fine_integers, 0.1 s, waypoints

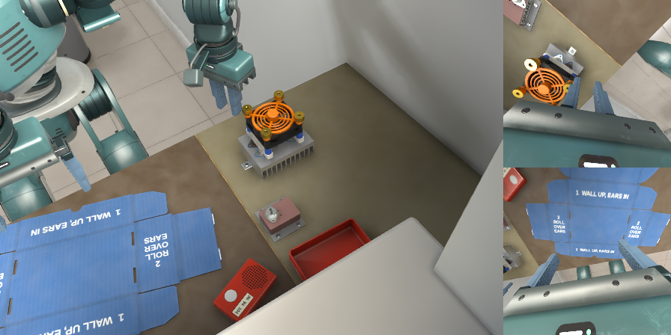R 417 13 988, 0 0 -100, 0 -100 0, 110. L 314 348 901, 0 0 -100, -91 -41 0, 25. Base. Camera 872 148 1459, -57 23 -79, 49 87 -10
41669,1273,98788,31413,-25,1,11000,31416,34800,90099,-26397,17030,-78,2504,0,0,0

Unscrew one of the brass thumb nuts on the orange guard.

41661,1301,98796,31412,-22,2,11000,31873,34521,90085,-26362,17111,-158,2507,-19,1,1
